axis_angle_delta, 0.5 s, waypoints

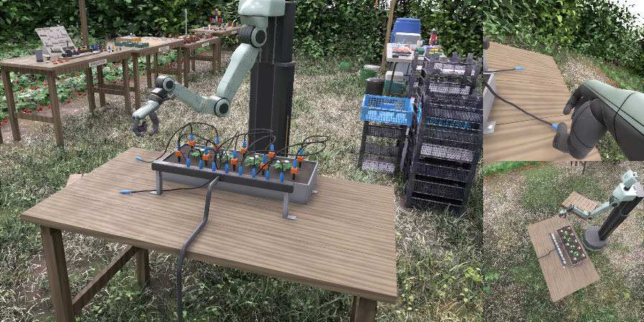R 740 -94 871, 9 18 -98, 95 -31 4, 10, tips 23 36 129, 23 77 131, 8 52 89, -14 49 79. Base. Camera 1925 1333 1507, -74 -55 -38, -61 79 3

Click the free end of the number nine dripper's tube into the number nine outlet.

position: 2.6 -4.8 -4.9; rotation: -0.97 0.20 0.13 11.5; thumb: 0.0 0.0 0.0; index: 0.0 0.0 0.0; middle: 0.0 0.0 0.0; ring: 0.0 0.0 0.0
base: 0.0 0.0 0.0
